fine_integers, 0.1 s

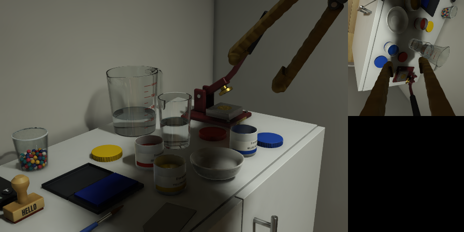R 777 197 181, 45 42 -79, 17 83 53, 80. Camera 30 462 353, 94 -12 -33, -13 -99 -1
77704,19713,18098,4089,26132,7103,7964

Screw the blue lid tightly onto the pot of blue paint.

78691,18517,16243,-524,26916,4987,7964
